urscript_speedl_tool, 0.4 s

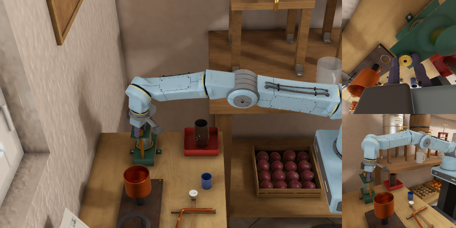R -180 1058 1226, -16 98 7, 52 2 85, 25. Camera 1224, -4 62 78, 100 6 0

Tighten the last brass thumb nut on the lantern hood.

speedl(in_tool([0.023, 0.009, -0.001, 0.05, 0.07, 1.91]), a=5)
rq_move(195)
